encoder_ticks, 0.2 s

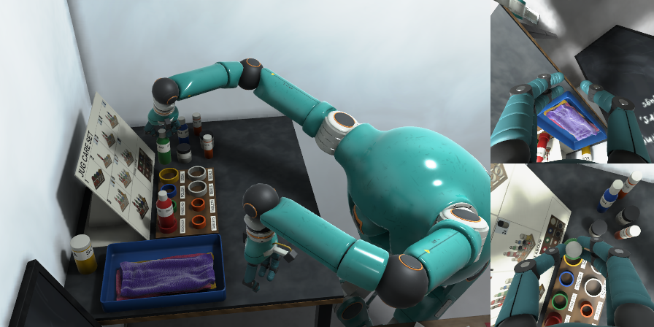R joints 136 97 -91 85 -103 108 14, 516 -565 178, -2 -49 -87, -100 5 0, 15, tips 0 -16 145, 12 15 147, -12 18 146. L joints 140 55 -80 91 -69 97 96, 523 77 164, 1 0 -100, 88 48 0, 24, tips 0 21 145, 12 -20 146, -12 -21 146. Torso joints 304. Base. Camera 900 772 1110, -35 -71 -61, -89 46 -3
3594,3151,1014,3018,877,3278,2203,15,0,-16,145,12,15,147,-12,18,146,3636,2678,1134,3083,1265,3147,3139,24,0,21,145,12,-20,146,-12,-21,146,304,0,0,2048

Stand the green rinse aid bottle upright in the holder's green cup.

3588,3108,1028,3029,895,3297,2258,0,0,-4,140,12,6,143,-12,9,143,3636,2679,1134,3084,1265,3146,3139,25,0,22,146,12,-20,146,-12,-21,147,304,0,0,2048
